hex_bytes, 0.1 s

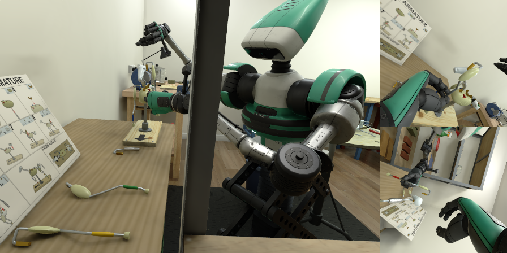R -198 -56 1012, -67 38 -64, 63 -17 -76, 21, tips 15 29 124, 24 65 126, 6 65 125, -10 40 66, -21 39 59. L -117 134 891, -20 8 98, 97 -8 21, 1, tips 15 -39 124, 24 -54 126, 7 -54 125, -10 -42 56, -22 -41 51. Base. Camera 1190, 2 26 96, 100 -7 0

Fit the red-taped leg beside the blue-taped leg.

7FC77A7AF8188097DFC5E8008008008008008008008008008008008008008008007B681A8788437F384FFFF800800800800800800800800800800800800800800800800800800
